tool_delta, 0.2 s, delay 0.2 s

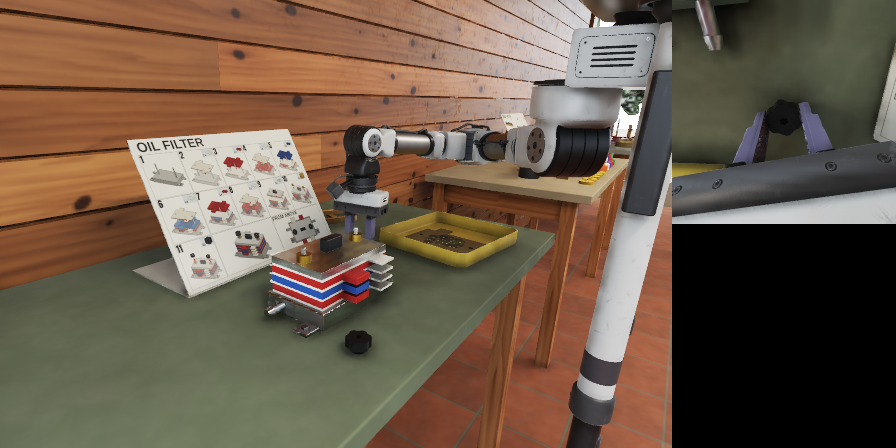R 57 312 894, 0 100 0, -87 0 50, 35. Base. Camera 346, 0 29 96, 100 -2 0

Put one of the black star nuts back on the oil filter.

R500500480500500500490
